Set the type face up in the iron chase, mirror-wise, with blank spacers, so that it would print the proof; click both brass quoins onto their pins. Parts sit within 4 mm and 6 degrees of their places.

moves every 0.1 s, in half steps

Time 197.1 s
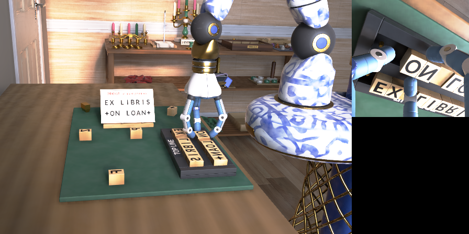C519 R519581474501600494519494402042t500471647i525515647m475515646e556450498

R500474500
R498466509500496500500t500498500i501501500m498501500
R488470535500484500500
R477478567500470500500
R466484595503456500500
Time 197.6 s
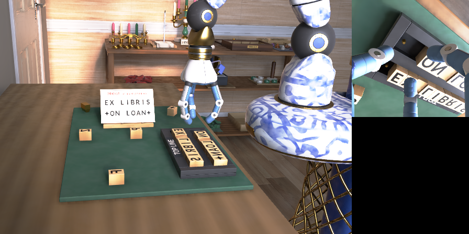C519 R516575483501600494533494406046t500469647i526515647m473516646e561447503

R460486611504444501500
R458490617503438503500
R458494617503436503500
R458498617505436504500
R457502614505438504500
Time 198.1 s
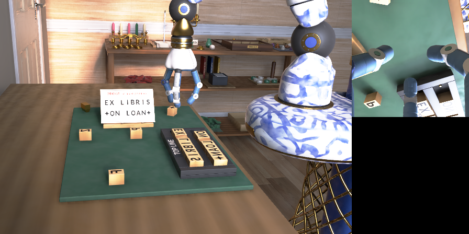C519 R505573514501600498578497437046t500469647i526515647m473516646e559449516

R464506603505446504500
R470508590503456503500
R478510565503470503500e485514527
R485508542503482503500
R492504519
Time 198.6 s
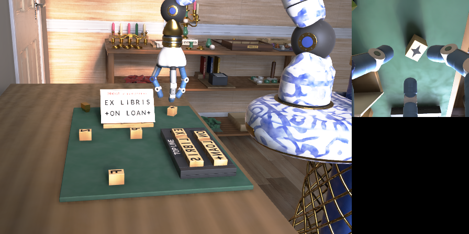C519 R499575532500600500593500464046t500469647i526515647m473516646e555453525

hold
R500500500500500500500
hold
hold
R501516498502500501500
R501534498503498500500
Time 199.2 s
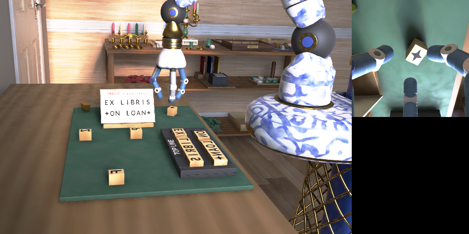C519 R499577532500600500593500464046t500469647i526515647m473516646e554454526

R500540500
R500534500t500503500i498498500m502499500
R500522500t500509500i493496500m507496500
R500512500t500512500i490494500m510494500
Rt500503500i496498500m505497500
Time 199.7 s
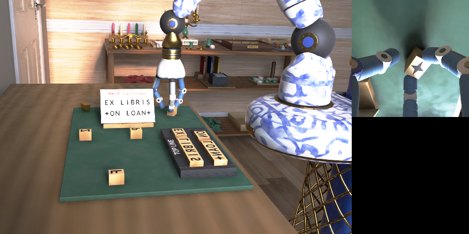C519 R499584532500600501594500465031t500479647i521512647m478512647e549457527

Rt500502499i495497498m504498498
Rt500504497i491496495m508496495
Rt500507497i489495495m510495495
Rm510496496
R500498500t500502499i490497496
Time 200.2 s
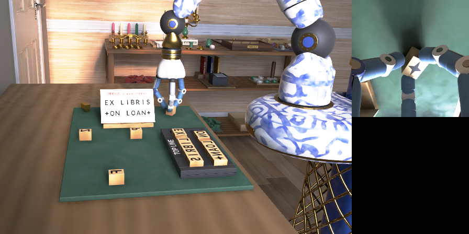C519 R499584532500600501594500465024t500484644i520508646m479509645e549457527

R500488500
R500476500
R500462500
R500454500
R500466500
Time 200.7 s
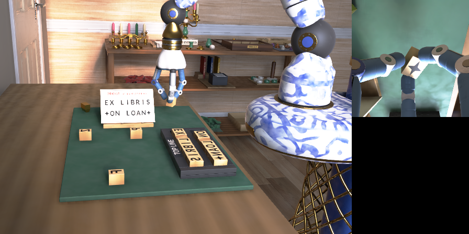C519 R499576532500600501593500464024t500484643i520508645m479508645e554454526

hold
R500498500500500500500
hold
hold
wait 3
R500500497500502500500
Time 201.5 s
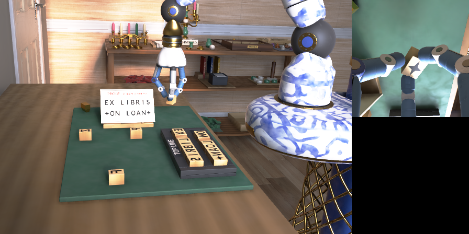C519 R499575532500600501593500465024t500484643i520508645m479508645e555453525

R506494481501510498500
R514488459501520498500
R525486432503536497500
R533488412502550494500
R538492398502562491500
